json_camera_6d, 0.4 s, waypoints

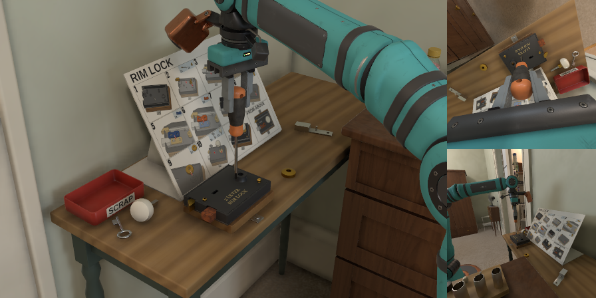R 26 -90 1100, -1 87 49, -79 29 -54, 31. Base. Camera 725, 1 -87 -50
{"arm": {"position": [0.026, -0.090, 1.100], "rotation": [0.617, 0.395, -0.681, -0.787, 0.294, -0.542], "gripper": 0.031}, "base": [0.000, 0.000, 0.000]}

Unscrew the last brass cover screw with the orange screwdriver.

{"arm": {"position": [0.006, -0.082, 1.091], "rotation": [-0.315, 0.470, -0.825, -0.949, -0.165, 0.268], "gripper": 0.023}, "base": [0.000, 0.000, 0.000]}
